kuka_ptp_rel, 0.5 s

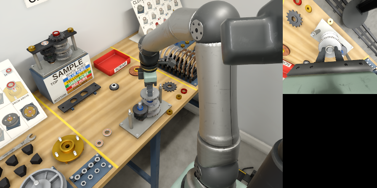R joints 35 15 12 116 -4 49 -66, 431 -178 143, 0 0 -100, -71 70 0, 29. Torso joints 547. Base. Camera -32 361 816, 49 -52 -70, -75 -66 -3

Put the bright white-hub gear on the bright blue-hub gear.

PTP_REL {A1 -0.42, A2 2.61, A3 -0.40, A4 1.64, A5 -0.80, A6 -4.20, A7 0.69}
GRIP(42.3)
